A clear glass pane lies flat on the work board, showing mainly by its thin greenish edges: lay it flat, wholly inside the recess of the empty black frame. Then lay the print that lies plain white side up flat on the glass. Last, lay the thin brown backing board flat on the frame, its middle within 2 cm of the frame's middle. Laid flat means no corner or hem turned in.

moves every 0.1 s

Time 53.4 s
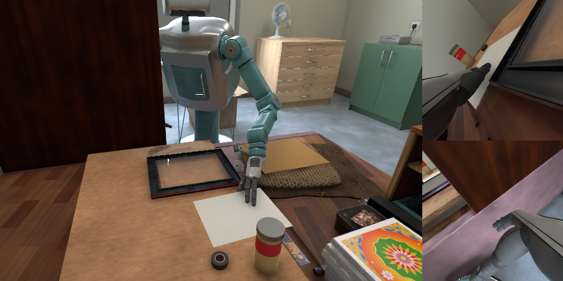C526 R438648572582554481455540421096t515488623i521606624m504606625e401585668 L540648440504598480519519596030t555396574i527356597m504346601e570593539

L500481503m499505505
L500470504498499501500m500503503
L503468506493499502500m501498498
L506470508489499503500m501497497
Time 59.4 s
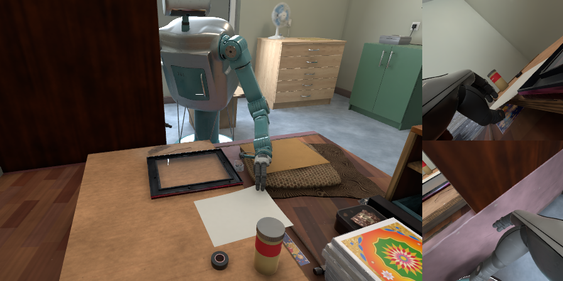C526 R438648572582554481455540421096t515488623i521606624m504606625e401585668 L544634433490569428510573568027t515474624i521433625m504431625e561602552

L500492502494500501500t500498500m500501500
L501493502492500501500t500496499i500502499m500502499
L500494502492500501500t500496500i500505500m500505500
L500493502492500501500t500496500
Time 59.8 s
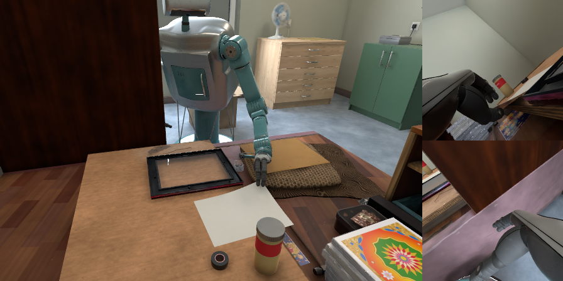C526 R438648572582554481455540421096t515488623i521606624m504606625e401585668 L545631434489561422509579560020t515470624i521437625m504434625e559603554

L501493502492500501500i500504500m500504500
L501494501491500501500t500496500i500506500m500505500
L500495501491500502500t500496500m500505500
L499495501493500502500t500496500i500505500m500505500
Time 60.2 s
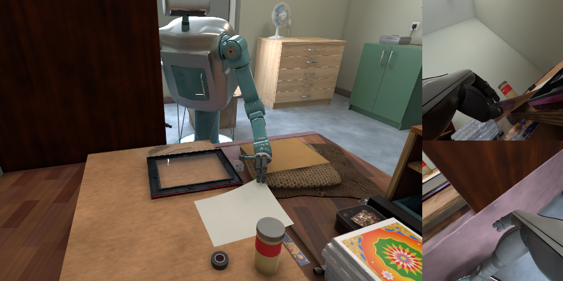C526 R438648572582554481455540421096t515488623i521606624m504606625e401585668 L545628434487550414507586550009t515466624i521443626m504440625e556604554

L500497500496500501500t500496500i500506500m500505500
Lt500496500i500506500m500505500
L500500500t500496500i500506499m500505500
Lt500496500i500506498m500505500
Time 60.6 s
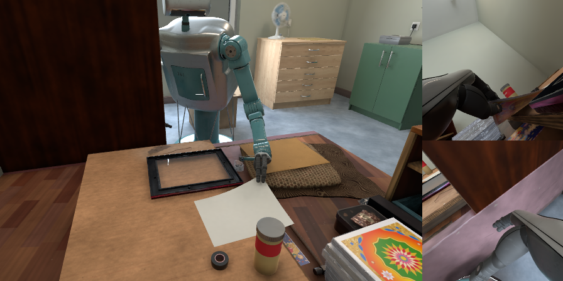C526 R438648572582554481455540421096t515488623i521606624m504606625e401585668 L545627434487547413506588547000t516462625i521449626m504446625e555604554

Lt500495500m500505500
Lt500493500m500505500
Lt500495498i500503499m500501499
Lt501491497i499506498m500502498
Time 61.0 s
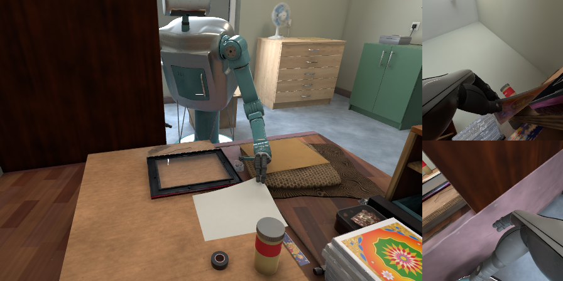C526 R438648572582554481455540421096t515488623i521606624m504606625e401585668 L545627434487547413506588547000t515461626i521449626m504450626e555604554

Lm500503498
Lm500503499
hold
Li500506498
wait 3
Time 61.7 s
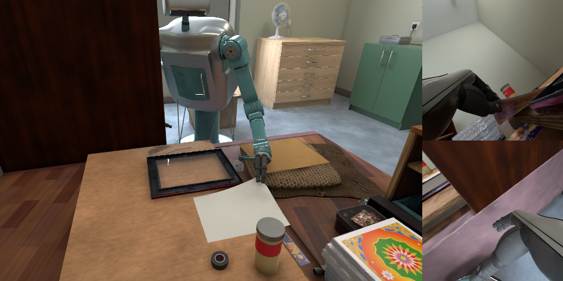C526 R438648572582554481455540421096t515488623i521606624m504606625e401585668 L545627434487547413506588547000t515461625i522450626m504451625e555604554

Le505498499
Le511495498
Le515494497
Le516493496
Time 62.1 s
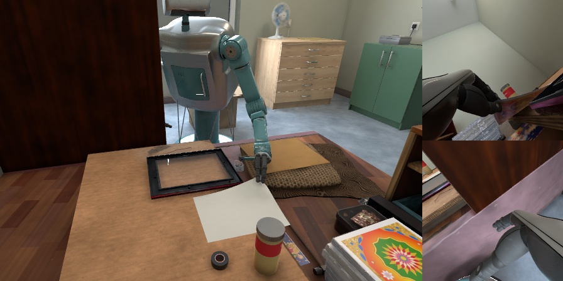C526 R438648572582554481455540421096t515488623i521606624m504606625e401585668 L545627434487547413506588547000t515461625i522450626m504451625e559602553

Le516492495
Le517490494
Le517489493
Le517489492
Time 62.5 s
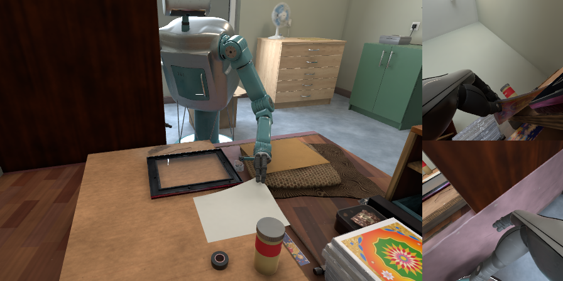C526 R438648572582554481455540421096t515488623i521606624m504606625e401585668 L545627434487547413506588547000t515461625i522450626m504451625e566598551

Le517488490
Le518486488
L500498500e517485488
L496488499502497503500e507495499
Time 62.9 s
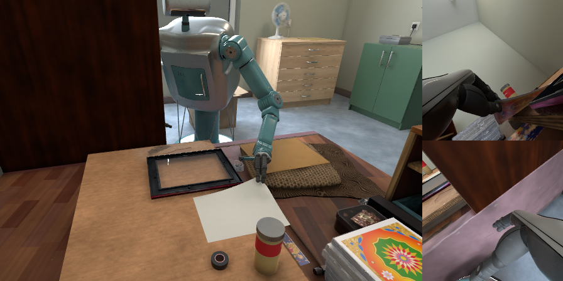C526 R438648572582554481455540421096t515488623i521606624m504606625e401585668 L545627434487547413506588547000t515461625i522450626m504451625e574593547

L491476497504493507500e492508513
L489469496505492509500e477520520
L489468497504492509500e464526521
L484470501503492507500t500491497e463523516
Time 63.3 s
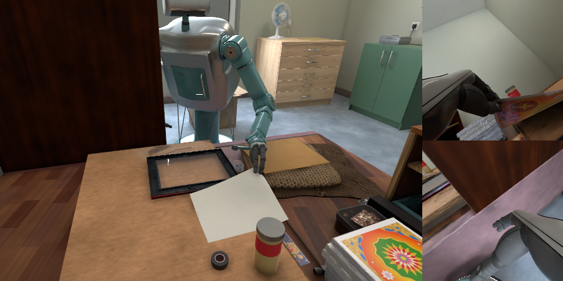C526 R438648572582554481455540421096t515488623i521606624m504606625e401585668 L541617433490551414493585552000t515461625i522450626m504451625e565599554

L477474505503493505500e479511507
L471483510503495503500e490505503
L466490514502497502500
L463493516501497501500
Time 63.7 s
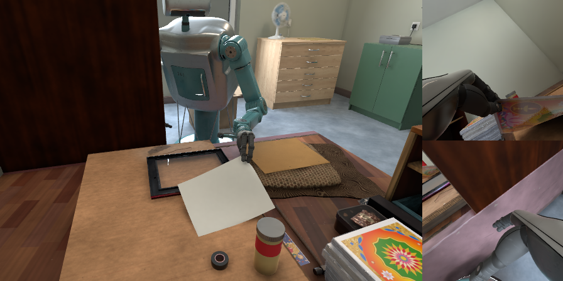C526 R438648572582554481455540421096t515488623i521606624m504606625e401585668 L529607437494554416482582554000t515461625i522450626m504451625e558603556

L463493516501497501500
L464494517501497501500
L467496520501498501500
L476501527500501499500
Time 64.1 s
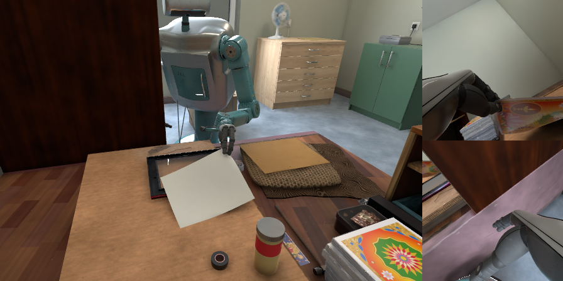C526 R438648572582554481455540421096t515488623i521606624m504606625e401585668 L515605443497555417479581554000t515461625i522450626m504451625e549607559

L486508534499503498500
L491512537498504498500e509495531
L492512537498505497500e513493529
L493512538498505497500e513491528
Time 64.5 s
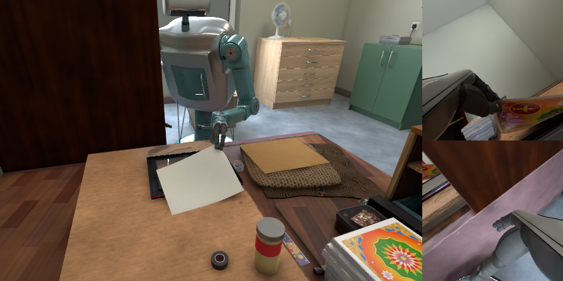C526 R438648572582554481455540421096t515488623i521606624m504606625e401585668 L508608460494554416484583554000t515461625i522450626m504451625e552605571

L493513538498504497500e512490527
L494513536498504497500
L494514532498504497500
L496515525498504498500
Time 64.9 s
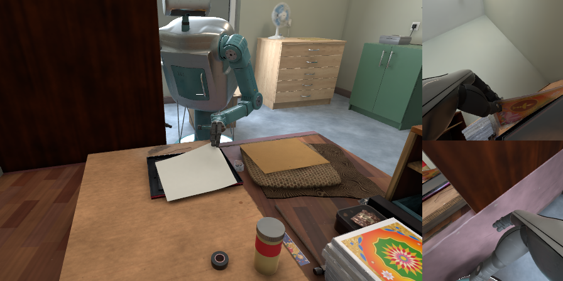C526 R438648572582554481455540421096t515488623i521606624m504606625e401585668 L505614475492552415491585552000t515461625i522450626m504451625e557601582

L498515518498504498500
L500515514498504497500
L500515513498503497500
L500516513498503497500
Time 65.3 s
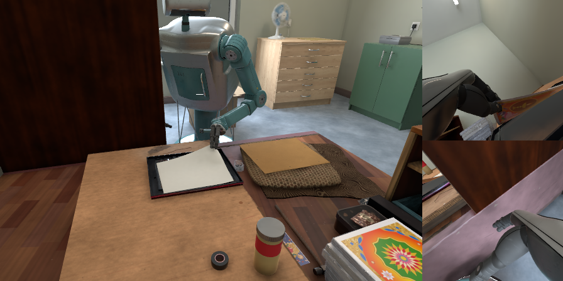C526 R438648572582554481455540421096t515488623i521606624m504606625e401585668 L505620482489549414497587550000t515461625i522450625m504451625e562598583

L500516513498503498500
L500515513498503498500
L500514513498503497500
L500510509499502498500
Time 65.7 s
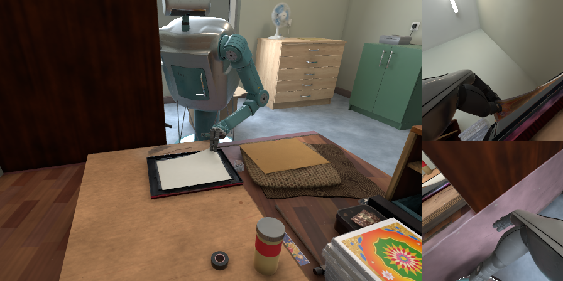C526 R438648572582554481455540421096t515488623i521606624m504606625e401585668 L505626488487547413503588547000t515461625i522450625m504451625e564597582

L500504503
hold
hold
L500501501
L500502503500501500500
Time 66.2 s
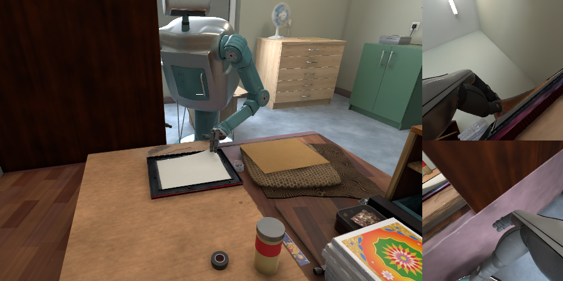C526 R438648572582554481455540421096t515488623i521606624m504606625e401585668 L505628489486547413503588547000t515461625i522450625m504451625e565597582

L500502504
L500501504500501500500
hold
hold
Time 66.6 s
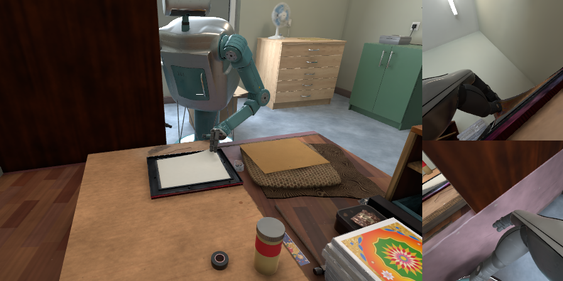C526 R438648572582554481455540421096t515488623i521606624m504606625e401585668 L505628490485547413504588547000t515461625i522450625m504451625e565596582

hold
hold
L500500499503500498500m500501499
L500499498505501497500t500493498i499503499m500500499
L500498498506501497500t500500499i500492501m500494500
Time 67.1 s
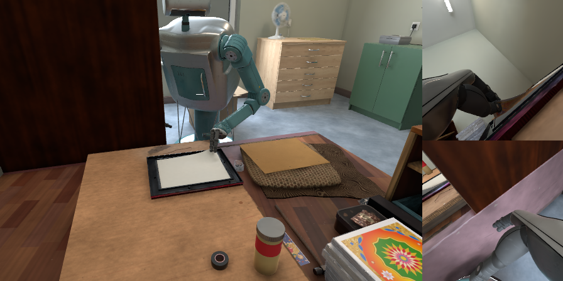C526 R438648572582554481455540421096t515488623i521606624m504606625e401585668 L505628490486551415507586551000t515461625i521450626m504450625e566596583

L500498499507501497500t500498499i500496500m500496500
L500498500507501498500t501504499i500492499m500491500
L500499501507501499500t501501499i500494499m500497500e501497506
L500499501507500499500t500506500i500490498m500494501
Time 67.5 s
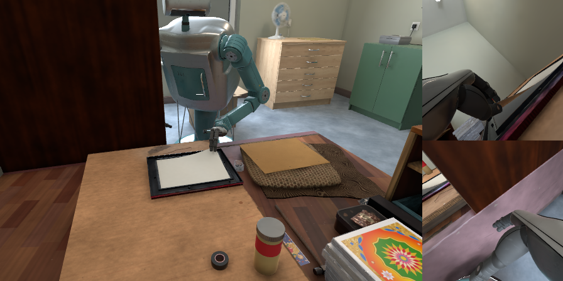C526 R438648572582554481455540421096t515488623i521606624m504606625e401585668 L505628490486560421510580560005t515463624i521443625m504443625e566594587

L500498501507500499500t500503500i500496500m500498500
L500499502507500498500t500507500i500493500m500493500
L500499502507500498500t500503500i500498501m500497500
L500498505506500499500t500508500i500493500m500492500
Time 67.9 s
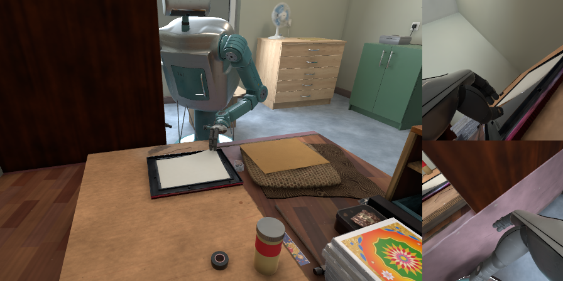C526 R438648572582554481455540421096t515488623i521606624m504606625e401585668 L505627491488568428511573567017t515469624i521437625m504437625e564594591

L501498508505500500500t500503500i500498500m500497500
L502499511504500500500t500505500i500495500m500495500
L502499511503500499500i500498500m500498500
L502497512503500499500t500503500i500497500m500497500
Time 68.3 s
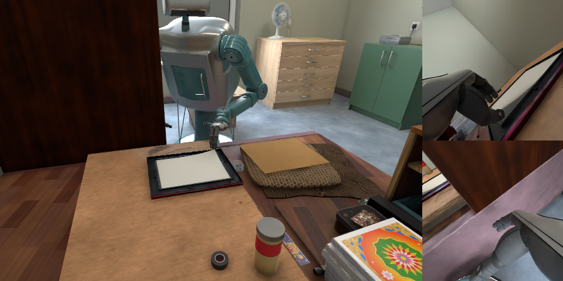C526 R438648572582554481455540421096t515488623i521606624m504606625e401585668 L505627496489573432512569572027t515474624i521432625m504432625e564591595

L502494512504500499500
L502486511m500499500
L502481509502500500500
L501486505
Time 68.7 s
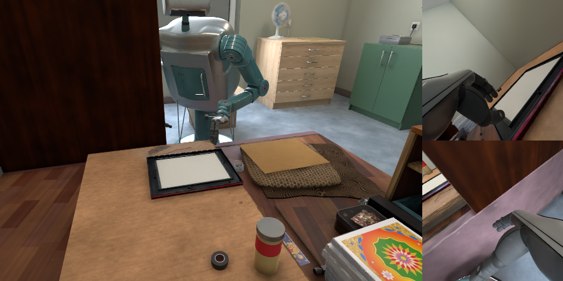C526 R438648572582554481455540421096t515488623i521606624m504606625e401585668 L506621500489575435512566574030t515475624i521431625m504431625e567587599

L500495502
hold
hold
L520498492501496500500t500502500i500498500m500498500
L541496483503492500500t500504500i500497500m500497500
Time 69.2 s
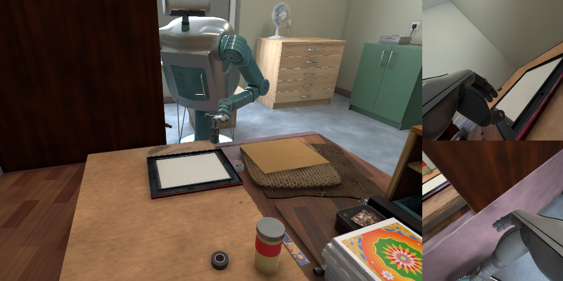C526 R438648572582554481455540421096t515488623i521606624m504606625e401585668 L507621500489576435512565575030t515475624i521431625m504431625e568586599

L549495480503491500500i500497500m500497500
L548496481503491499500t500503500i500498500m500498500
L549497481503490499500t500503500i500498500m500498500e519488492
L549498481503490500500e516489492
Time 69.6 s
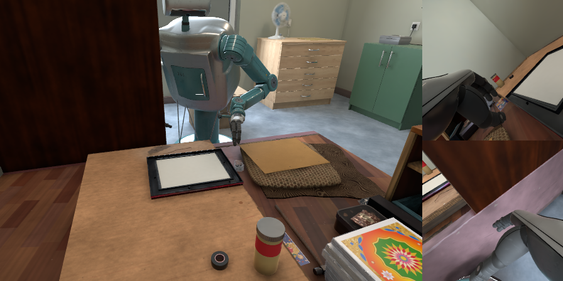C526 R438648572582554481455540421096t515488623i521606624m504606625e401585668 L531619491499579439501561579038t515480624i521427625m504427625e578580595

L550501484503489500500e514489493
L550505485503489500500i500499500m500499500e514489493
L550507486504489500500e511491493
L550507486503490500500
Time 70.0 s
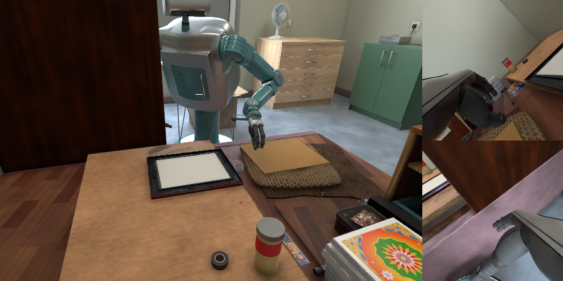C526 R438648572582554481455540421096t515488623i521606624m504606625e401585668 L553621484507582443488557581040t515481624i521426625m504426625e584576591

L550507487503490500500
L550507487503489500500i500499500m500499500
L550507486503489500500e510494487
L549507486503490501500e508496487
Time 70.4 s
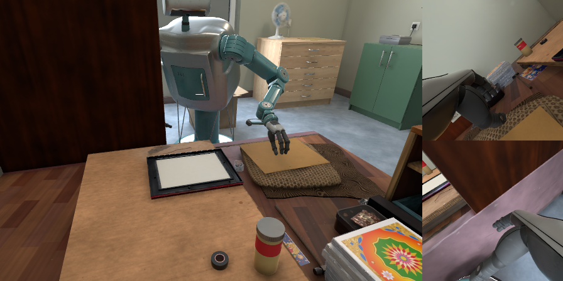C526 R438648572582554481455540421096t515488623i521606624m504606625e401585668 L572623480514584448477554581041t515481624i521425625m504425625e589572587

L546509488503491501500
L541511490502493500500
L533514492501496499500
L526515495
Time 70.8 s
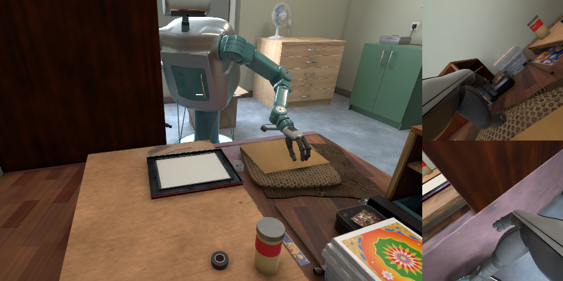C526 R438648572582554481455540421096t515488623i521606624m504606625e401585668 L591628475519586453467550580042t515481624i521425625m504424625e591571582

L522516497
L520515497
L512510498
hold
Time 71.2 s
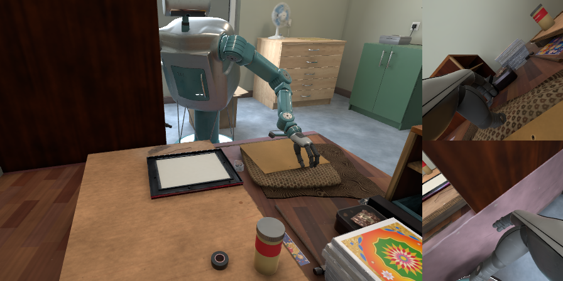C526 R438648572582554481455540421096t515488623i521606624m504606625e401585668 L600635473519586453467550580042t515481624i521425625m504424625e590574580

hold
hold
L500501500
L500503500
L500505500e496505500
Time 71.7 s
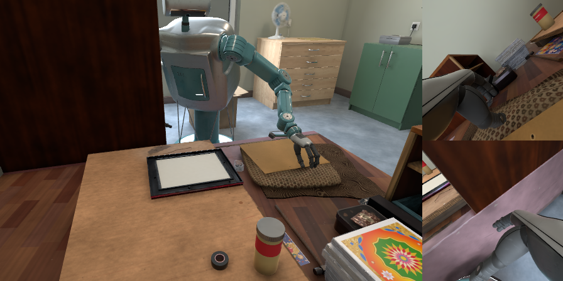C526 R438648572582554481455540421096t515488623i521606624m504606625e401585668 L600635473519586453467550580042t515481624i521425625m504424625e589574580

L500506500e496506499
L500505500e496506500
L500505500e497505500
L500505500e497504500
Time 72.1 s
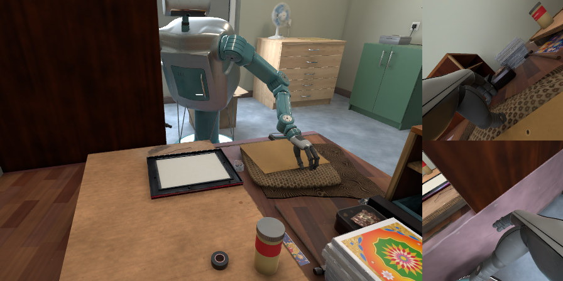C526 R438648572582554481455540421096t515488623i521606624m504606625e401585668 L600637473519586453467550580042t515481624i521425625m504424625e588577580

L500505500e497504499
L500505500e497504500
L500505500e497504500
L500504500e498503500
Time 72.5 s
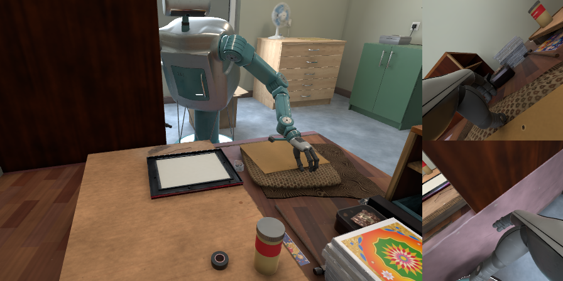C526 R438648572582554481455540421096t515488623i521606624m504606625e401585668 L600640473519586453467550580042t515481624i521425625m504424625e586579580

L500502500e499501500
Le499501500
Lt501502501
hold
